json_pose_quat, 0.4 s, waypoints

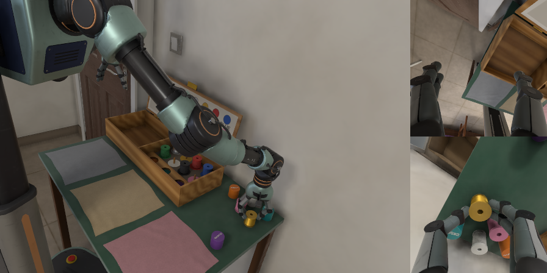R 323 -633 44, 0 0 -100, -26 97 0, 31, tips 0 -23 145, 12 25 146, -12 25 147. L 559 188 258, 0 0 -100, 0 -100 0, 126, tips 0 75 145, 12 -74 147, -12 -74 147. Base. Camera -405 -691 736, 81 31 -50, 42 -90 13
{"right": {"position": [0.323, -0.633, 0.044], "rotation": [0.000, 0.130, -0.991, 0.001], "gripper": 0.031, "thumb": [0.000, -0.023, 0.145], "index": [0.012, 0.025, 0.146], "middle": [-0.012, 0.025, 0.147]}, "left": {"position": [0.559, 0.188, 0.258], "rotation": [0.001, -1.000, 0.000, 0.001], "gripper": 0.126, "thumb": [0.000, 0.075, 0.145], "index": [0.012, -0.074, 0.147], "middle": [-0.012, -0.074, 0.147]}, "base": [0.000, 0.000, 0.000]}

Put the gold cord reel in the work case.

{"right": {"position": [0.323, -0.634, 0.077], "gripper": 0.017, "thumb": [0.000, -0.013, 0.142], "index": [0.012, 0.018, 0.145], "middle": [-0.012, 0.017, 0.145]}, "left": {"position": [0.558, 0.188, 0.258], "rotation": [0.000, -1.000, 0.000, 0.000]}}
